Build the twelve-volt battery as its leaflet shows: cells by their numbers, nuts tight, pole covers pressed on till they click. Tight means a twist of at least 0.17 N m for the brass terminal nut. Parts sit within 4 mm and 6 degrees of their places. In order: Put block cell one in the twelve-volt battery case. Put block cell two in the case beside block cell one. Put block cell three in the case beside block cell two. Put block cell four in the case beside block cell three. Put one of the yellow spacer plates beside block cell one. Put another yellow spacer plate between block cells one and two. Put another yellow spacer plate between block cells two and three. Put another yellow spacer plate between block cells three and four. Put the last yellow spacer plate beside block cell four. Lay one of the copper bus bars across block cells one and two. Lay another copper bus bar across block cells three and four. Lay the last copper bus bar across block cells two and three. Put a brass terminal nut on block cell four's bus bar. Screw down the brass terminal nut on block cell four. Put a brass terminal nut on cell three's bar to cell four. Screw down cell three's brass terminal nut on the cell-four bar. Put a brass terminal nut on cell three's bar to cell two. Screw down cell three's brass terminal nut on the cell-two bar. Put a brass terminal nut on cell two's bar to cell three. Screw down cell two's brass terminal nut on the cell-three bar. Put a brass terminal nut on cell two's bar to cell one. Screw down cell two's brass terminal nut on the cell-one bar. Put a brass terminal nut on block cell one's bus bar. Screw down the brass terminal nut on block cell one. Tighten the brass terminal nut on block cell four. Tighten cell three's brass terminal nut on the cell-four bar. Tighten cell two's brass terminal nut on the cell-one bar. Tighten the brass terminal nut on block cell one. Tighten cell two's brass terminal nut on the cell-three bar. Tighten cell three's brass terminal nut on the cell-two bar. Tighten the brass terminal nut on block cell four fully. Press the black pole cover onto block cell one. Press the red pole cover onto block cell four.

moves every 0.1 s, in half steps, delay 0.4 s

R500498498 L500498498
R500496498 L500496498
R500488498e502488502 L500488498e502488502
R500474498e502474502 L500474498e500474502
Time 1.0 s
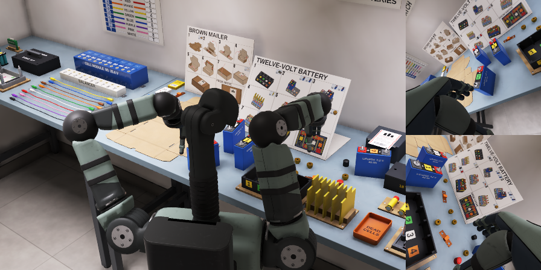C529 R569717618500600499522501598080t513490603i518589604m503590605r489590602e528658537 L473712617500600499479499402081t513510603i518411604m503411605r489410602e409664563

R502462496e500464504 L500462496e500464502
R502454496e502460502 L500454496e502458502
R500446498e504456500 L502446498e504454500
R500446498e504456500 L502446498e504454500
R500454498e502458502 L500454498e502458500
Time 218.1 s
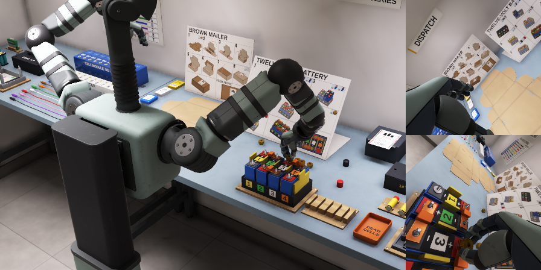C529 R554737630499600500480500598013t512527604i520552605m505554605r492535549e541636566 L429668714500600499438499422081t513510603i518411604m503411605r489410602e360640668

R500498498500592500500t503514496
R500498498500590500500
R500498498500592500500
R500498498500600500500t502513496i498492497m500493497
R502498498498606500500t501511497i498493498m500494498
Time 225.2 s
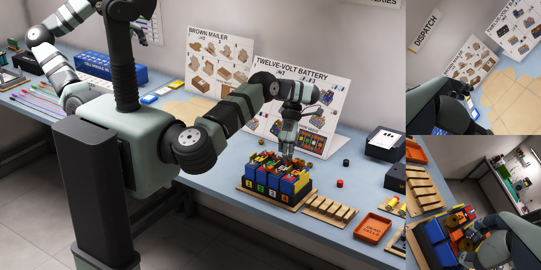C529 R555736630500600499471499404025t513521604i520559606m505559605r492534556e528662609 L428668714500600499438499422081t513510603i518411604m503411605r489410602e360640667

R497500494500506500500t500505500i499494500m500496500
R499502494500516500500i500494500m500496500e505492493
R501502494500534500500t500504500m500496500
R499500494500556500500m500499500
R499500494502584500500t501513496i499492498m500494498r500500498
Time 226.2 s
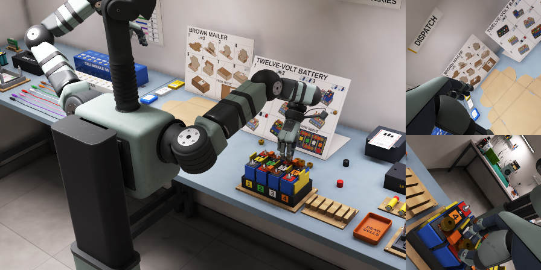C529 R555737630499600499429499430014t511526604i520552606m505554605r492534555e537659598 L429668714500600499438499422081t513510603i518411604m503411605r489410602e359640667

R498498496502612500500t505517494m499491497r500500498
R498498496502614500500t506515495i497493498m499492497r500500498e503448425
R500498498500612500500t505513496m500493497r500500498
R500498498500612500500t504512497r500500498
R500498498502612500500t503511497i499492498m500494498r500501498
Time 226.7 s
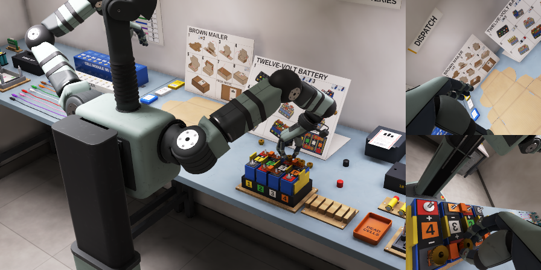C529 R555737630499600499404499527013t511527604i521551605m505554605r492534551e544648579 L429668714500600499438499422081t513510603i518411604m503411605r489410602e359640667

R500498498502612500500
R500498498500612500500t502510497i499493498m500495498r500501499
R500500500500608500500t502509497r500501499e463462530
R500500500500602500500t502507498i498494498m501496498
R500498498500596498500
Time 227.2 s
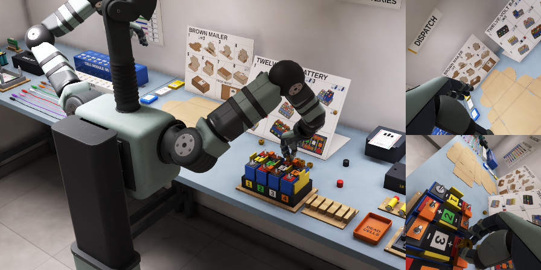C529 R554737630499600500465499594013t513526604i520552606m505553605r492534549e542638566 L429668714500600499438499422081t513510603i518411604m503411605r489410602e360640667

R500498498500592500500t501509497i498493497m500496498
R502500498500590500500t501511497i499492497m500494498
R502498498500594500500t501512496i499491497
R502498498500602500500t501513496
R502498498500608500500t501514496m500494498
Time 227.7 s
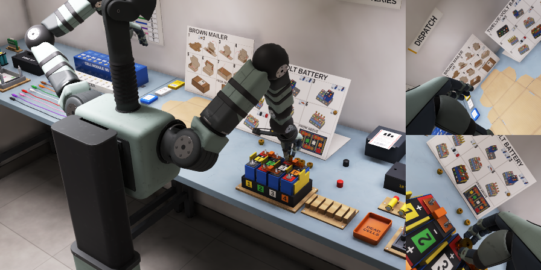C529 R554737630499600500565500576014t514526604i520553606m505554605r492536547e528627578 L429668714500600499438499422081t513510603i518411604m503411605r489410602e360640668

R504498498500612498500
R504498496502614498500t502513496
R504498496502614500500
R504498496500612500500i498493498m500495498
R501498494500612500500t503512496i498494498
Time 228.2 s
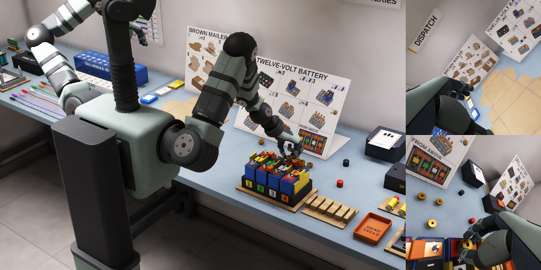C529 R555737630499600499600501494013t513526604i521551605m505553605r492536547e513632601 L428668714500600499438499422081t513510603i518411604m503411605r489410602e360640667

R501498494500614500500m500496498
R503498494500614500500t502511497i498494498
R501498494500612502500e505588534
R499498494502612502500t503513496m500495498
R500498496502610500500t504514496e532558499
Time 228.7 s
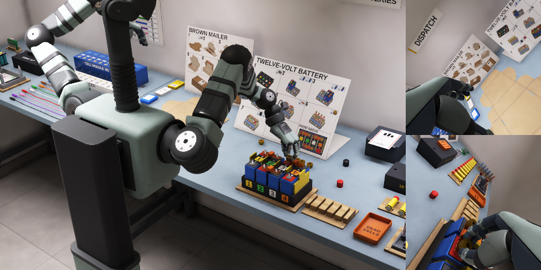C529 R555737630500600499554499416014t512526604i521551605m505553605r492536547e514645610 L428668714500600499438499422081t513510603i518411604m503411605r489410602e360640667

R499498494500610500500e554528475
R499498494500610502500i499493498e572506453
R501498494502608502500t502513496e581498438
R501498494502594502500e572498435
R499496494500556502500
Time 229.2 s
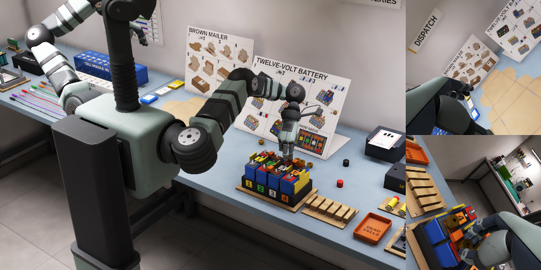C529 R555737630500600499444499417014t513526604i520552605m505554605r492536547e521665614 L429668714500600499438499422081t513510603i518411604m503411605r489410602e360640667

R499496494t503511497
hold
Rt504510497
Rt502507498i499496498m500496498
R500496496500498500500t500502500i500499500m500499500
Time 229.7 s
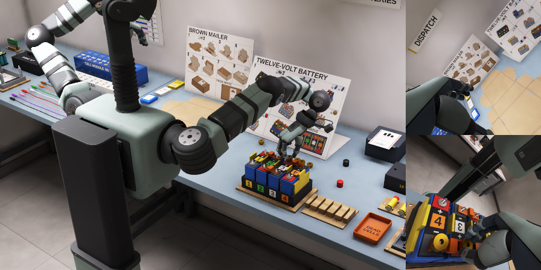C529 R556737630498600500402498478013t512527604i521551606m505554605r492536547e535665603 L429668714500600499438499422081t513510603i518411604m503411605r489410602e359640667

R500496496500494498500t499500500i500501500m500501500e498492500
R498496496502486498500t500499500
R498496496502470500500i500501500m500501500
R498500496500434500500t500499500
R498500498500402500500t500497500i500503500m500503500
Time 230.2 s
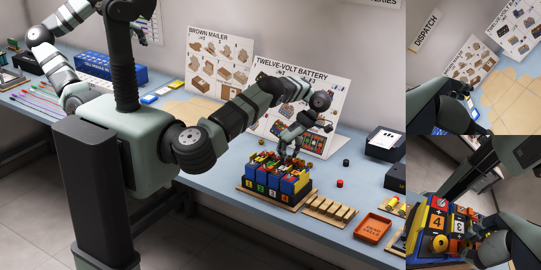C529 R556737630498600499403498477015t512526604i521552605m505555605r492536547e535665603 L428668714500600499438499422081t513510603i518411604m503411605r489410602e359640667

R498498500500388500500t500496500i500504500m500504500
R498498500500386498500t500496500m500503500
R498498496500386498500t500498500i500503500m500500499r500499502
R500498496500388500500i499502500r500499504
R500500496500386500500m500499500r500499504
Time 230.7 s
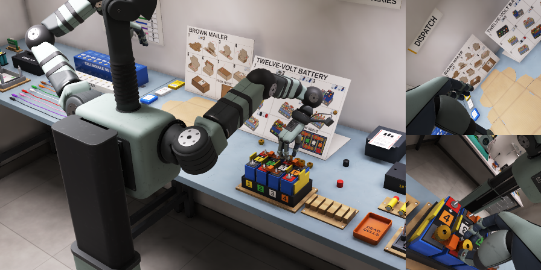C529 R556736630499600499430499428020t512523605i521555606m505557606r492536547e524658611 L429668714500600499438499422081t513510603i518411604m503411605r489410602e359640667

R500500498502388500500r500499505
R500500498502388500500r500499504e470446479
R500500496500386498500e508448461
R502498496500386498500t501500500r500500502e516448454
R502498498500386498500
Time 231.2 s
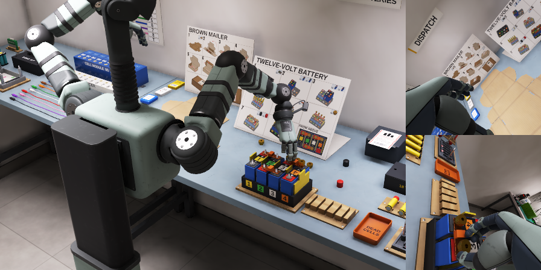C529 R555736630499600499529499404025t512520605i520558606m505559605r492535551e504644614 L428668714500600499438499422081t513510603i518411604m503411605r489410602e360640667

R500498498500386500500
R498498498502388500500
R500498498502394500500
R502500496502402500500
R502500496500406500500
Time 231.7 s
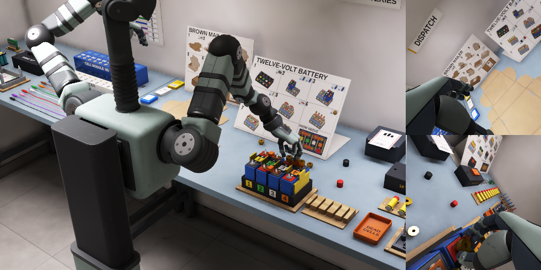C529 R555737630500600499595500468025t513520605i520559606m505558605r492534555e505633605 L429668714500600499438499422081t513510603i518411604m503411605r489410602e360640667

R502500496500408500500
R502498498500406500500
R502498498502402500500
R500498498502396498500
R500500498500390498500
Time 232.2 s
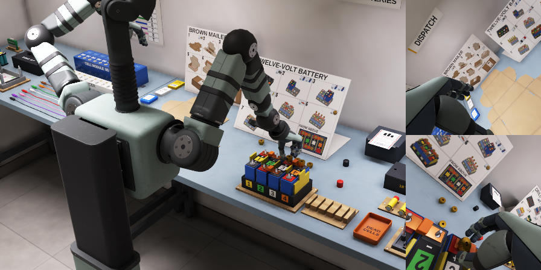C529 R554737629499600500575501566025t513520605i520559606m505558605r492534555e521625584 L429668714500600499438499422081t513510603i518411604m503411605r489410602e360640667

R500500498500386500500
R500500498500384500500
R500498498502384500500
R498498498500386500500
R500500496500386500500
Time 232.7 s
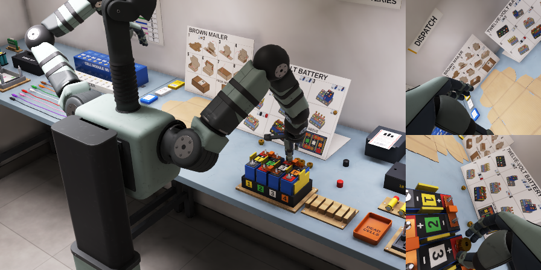C529 R555736630499600500489500599025t513520605i520559606m505558605r492534555e537634573 L429668714500600499438500422081t513510603i518411604m503411605r489410602e360640667

R498500498500384500500
R500500498500386500500
R500498498498388498500
R500498496498388498500e485552556
R498498498500386498500
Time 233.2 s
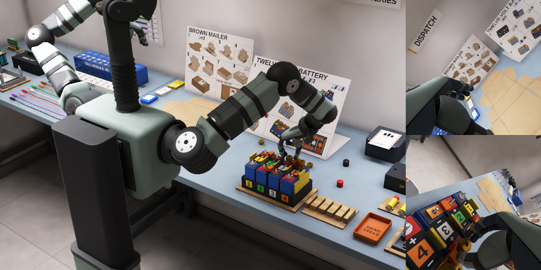C529 R555736630499600500407499538025t513520605i520559606m505558605r492534555e543651584 L429668714500600499438499422081t513510603i518411604m503411605r489410602e360640667

R498498498500386500500
R498500498500388498500e446512567
R498500498500394498500e432502570
R498496498498434500500
R498498496498476500500
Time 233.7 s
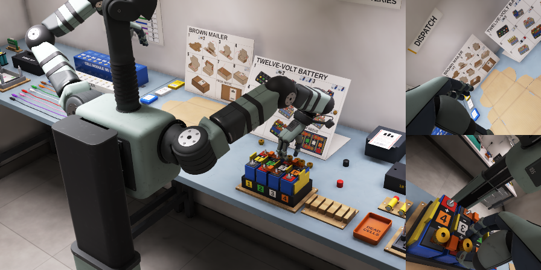C529 R556736630499600500422499437025t513520605i520559606m505558605r492534555e538663598 L429668714500600499438499422081t513510603i518411604m503411605r489410602e359640667

hold
R501500494
hold
hold
R498500496500506500500t500504500i500495500m500496500
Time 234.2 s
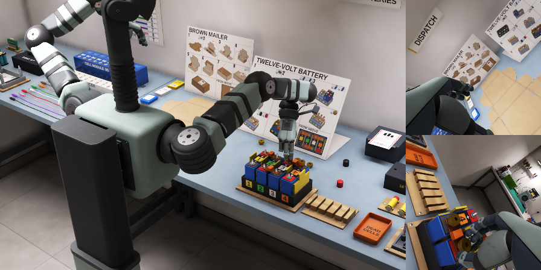C529 R555736630500600499474499404025t513520605i520559606m505558605r492534555e529664608 L428668714500600499438499422081t513510603i518411604m503411605r489410602e360640667

R498502496500512500500t500505500i500493500m500495500e502494496
R499502494500528500500t500505500m500494500
R499500494502546500500t500501500i500498500m500499500
R501500494502576500500t500507498i499496498m500496498r500500499
R500500496500600500500t502516495i499493497m500493496r500500497
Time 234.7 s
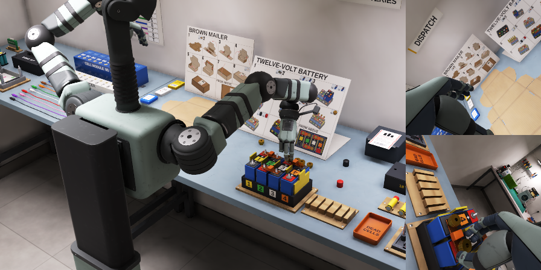C529 R556736630500600498470498405022t513522605i520556606m505557606r492534555e529663608 L428668714500600499438499422081t513510603i518411604m503411605r489410602e360640667

R500498496500610502500t503520493i498490497m499491496
R499498494502612500500t503520493i498490497m499491496
R497496494502612500500t503520492i498490496m499490496r500500498
R498496496500612500500t503519493r500500498
R498498496500612500500t503518493m500491496r500500498
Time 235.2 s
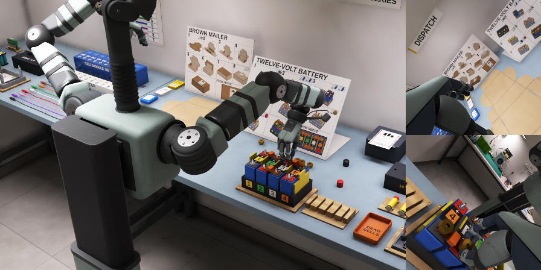C529 R555737630499600499419498442014t512526604i520552605m505554605r492534554e540659595 L429668714500600499438499422081t513510603i518411604m503411605r489410602e360640667

R498498496500610500500t504517494i498491497r500500498
R500498496500612500500e498448430
R500498498502612500500t505515494r500500498
R498498498502612500500r500501498
R500498498500612500500t504515495
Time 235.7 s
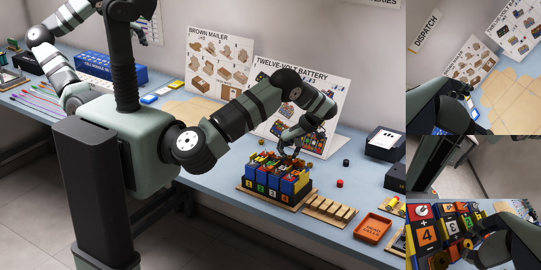C529 R555737630499600499405499531013t511527604i520552605m504554605r492534551e544649581 L429668714500600499438499422081t513510603i518411604m503411605r489410602e360640667

R500498498500612500500t503516494
R500498498500612498500t503517494i499490496r500501499e462458522
R500496498500606498500i499489496
R500498498500598500500m500490496
R500498500500592500500t502517493
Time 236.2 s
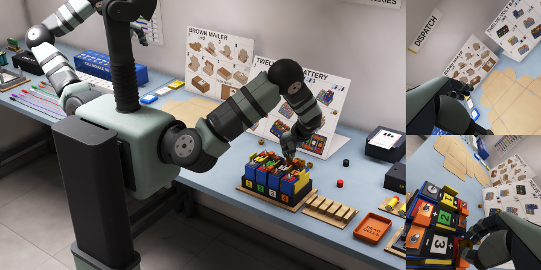C529 R554737630498600500489499599013t513527604i520552605m504554605r492535548e539634564 L429668714500600499438499422081t513510603i518411604m503411605r489410602e360640667

R500498500500592500500i497489496
R500498498500592500500
R502498498500598500500
R502498498500606500500t501516494m501491496
R504496498500612498500
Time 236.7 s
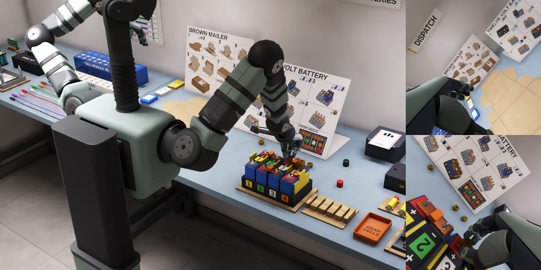C529 R554737630499600500568501574012t514527604i521552605m504553605r492536547e528627577 L429668714500600499438499422081t513510603i518411604m503411605r489410602e360640668

R504498496500614498500
R503498494502614500500t505518494i498490497e502554548
R501498494500614500500
R501498492500614502500
R497504494500606502500t503513495m499492497
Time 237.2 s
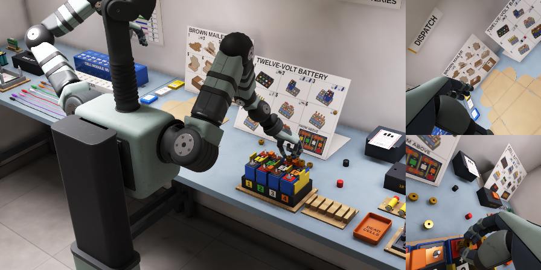C529 R555737630500600499598500480013t510527603i520551605m505554605r492536547e511634603 L428668714500600499438499422081t513510603i518411604m503411605r489410602e360640667

R495506494500566502500t503512496i499496499m499492498
Rt504510497i499497499m499493498
Rt505508498i499498499m499494498
Rt504505499i499500500m499495499
Rt504504499i500501500m500496499
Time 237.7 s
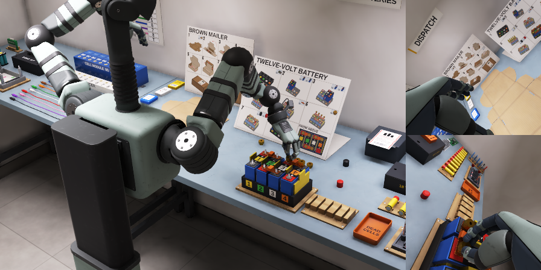C529 R556736630500600500542499409006t510530603i519546604m506553604r492536547e514647611 L429668714500600499438499422081t513510603i518411604m503411605r489410602e360640667

Rt504500500i500503500m500499499r500500502
R497506494t503493501i501509501m500504500r500499504
Rt502488501i501513501m500507500r500499504
Rt502486502i501513502m500508501r500499505
Rt501485502i500507501m500505501r500499505
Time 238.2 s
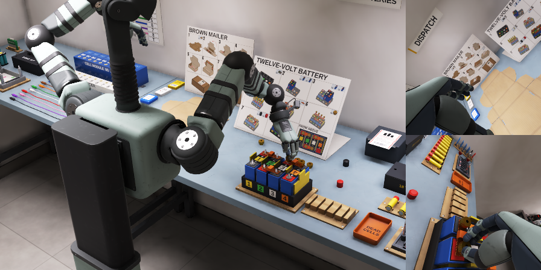C529 R556736630501600500532500405007t510531603i520547604m505553605r492536547e514649612 L428668714500600499438499422081t513510603i518411604m503411605r489410602e359640667

Rt500492501m500502500
Rt500498500
R500494496500500500500t500502500
R500474496i499500499
R502458500500496500500
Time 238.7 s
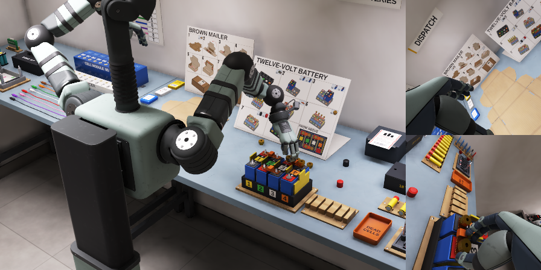C529 R555737630500600499532500405032t513516605i520561606m505561606r492534555e515649612 L428668714500600499438499422081t513510603i518411604m503411605r489410602e360640667

R513464511500480500500
R525484528500458500500
R541508550500432500500
R556528567500412500500
R563546577500400500500
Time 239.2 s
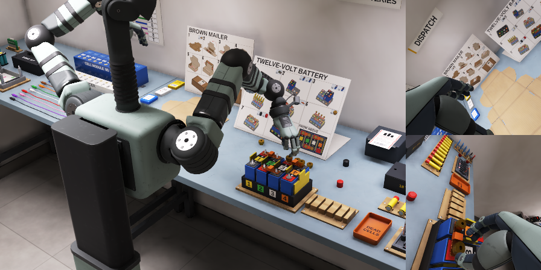C529 R556730631500600499538499407030t513518605i519561605m505561605r492534555e512646612 L428668714500600499438499422081t513510603i518411604m503411605r489410602e360640667

R563560579502396500500
R557572569502406500500
R547578558502422498500
R529572535502450498500
R513558515502476500500
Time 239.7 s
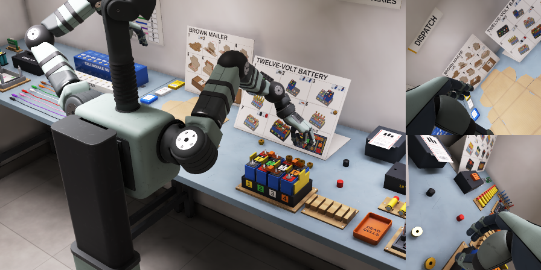C529 R570739649499600499593500462030t513518605i519561605m505561605r492534555e512650614 L428668714500600499438499422081t513510603i518411604m503411605r489410602e360640667

R502532502
R500510496
hold
R500500496502500500500
hold
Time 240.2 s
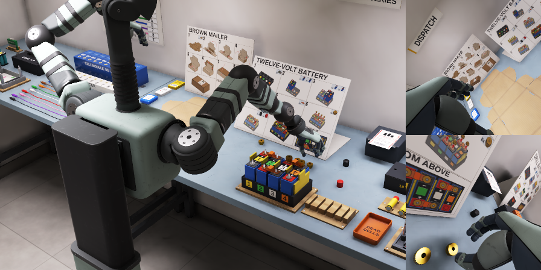C529 R577755658500600499600500502030t513518605i519561605m505561605r492534555e518661615 L429668714500600499438499422081t513510603i518411604m503411605r489410602e359640667

hold
hold
hold
R500498498
hold
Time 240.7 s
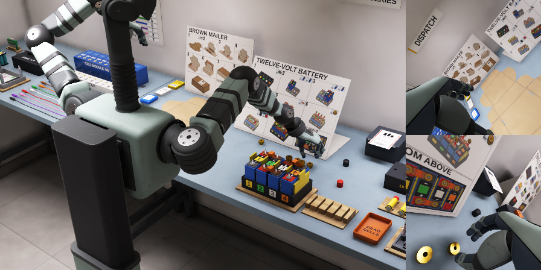C529 R577756658500600500600500502030t513518605i519561605m505561605r492534555e518661615 L429668714500600499438499422081t513510603i518411604m503411605r489410602e360640667

hold
R502520498t500499500i501501501m500501500
R502538498
R500542498
R500532498
R500518496
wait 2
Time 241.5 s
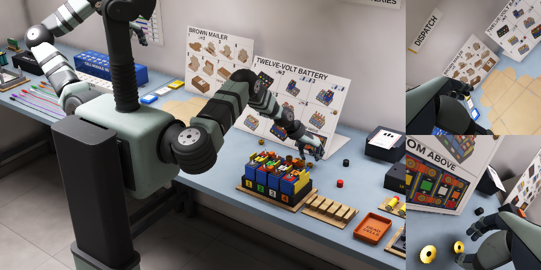C529 R577761658500600500600500502032t513517605i520562606m505562605r492534555e519667616 L428668714500600499438499422081t513510603i518411604m503411605r489410602e360640667

hold
Rt500502500i500497500m500499500
Rt500505500i500493500m500495500
hold
Rt500505500i500493499m500495500
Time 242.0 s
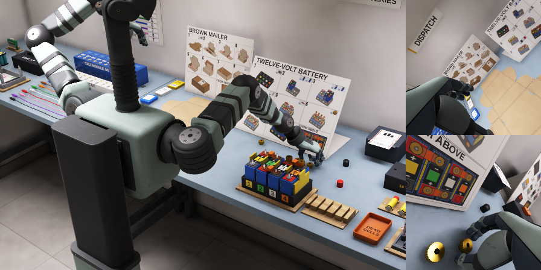C529 R577764658500600500600500502032t513517605i520562606m505562605r492534555e519669616 L428668714500600499438499422081t513510603i518411604m503411605r489410602e359640667

Rt499505500i499493499m500495500
Ri500494500m500495500
Rt500504500i500495500m500495500
Rt500501500i500499500m500499500
Rt501507498i499498499m500498499
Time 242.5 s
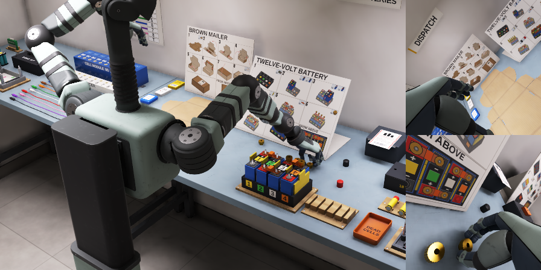C529 R577764658500600500600500502019t513523605i520553605m505556605r492534555e519669616 L428668714500600499438499422081t513510603i518411604m503411605r489410602e359640667

Rt501513496i499496498m500496498r500500497
R500494498t502516495i499494497m500494497
R500472498t501514496
R500444496500496500500t501514496i498492498m499492497r500500498
R493422487500470500500i498493498r500500498
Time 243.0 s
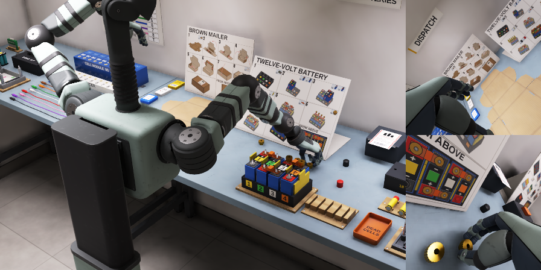C529 R577764658500600500600500502014t513525604i520551605m505554605r492534555e519669616 L428668714500600499438499422081t513510603i518411604m503411605r489410602e360640667

R484414475500442500500r500500498
R477424464500420500500
R472440460500406500500r500500498
R470452461500400502500
R470460463500400502500
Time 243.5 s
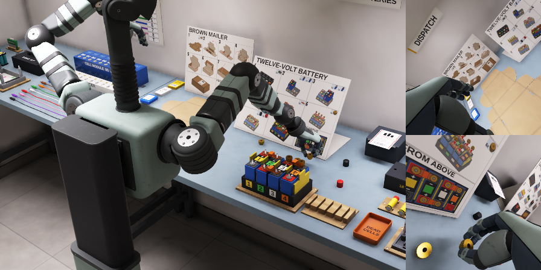C529 R576749656500600500597500523013t513526604i520550605m505553605r492534551e519651611 L428668714500600499438499422081t513510603i518411604m503411605r489410602e359640667

R472464462500400500500r500501498
R472468460500398500500
R472470460500396502500
R472472460500396502500
R472476460500398500500t500514496r499501499
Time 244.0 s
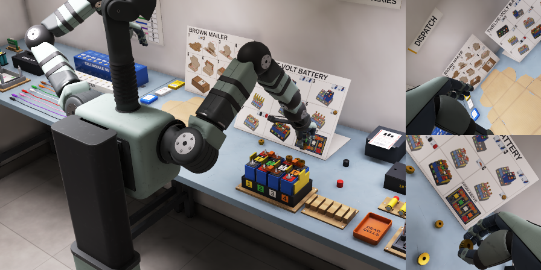C529 R568737648499600500550500586013t513526604i520550605m505553605r492534549e525636595 L429668714500600499438499422081t513510603i518411604m503411605r489410602e360640667

R472478458498398500500
R472480458498396500500
R472482458498398500500
R472484458498398500500
R472484460498398500500
